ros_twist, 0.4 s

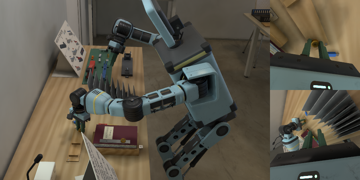R 457 -103 1066, 38 33 -86, -56 -66 -50, 18. L 642 133 799, 0 -1 -100, 66 -75 0, 24. Base. Camera 633 1624 1916, -16 -85 -51, -99 16 4

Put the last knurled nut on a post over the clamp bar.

right_twist: {linear: {x: 0.000, y: 0.000, z: 0.000}, angular: {x: 0.00, y: 0.00, z: 0.00}}
right_gripper: {position: 0.018}
left_twist: {linear: {x: 0.000, y: -0.001, z: 0.010}, angular: {x: 0.00, y: 0.00, z: 0.00}}
left_gripper: {position: 0.000}
cmd_vel: {linear: {x: 0.000, y: 0.000}, angular: {z: 0.000}}
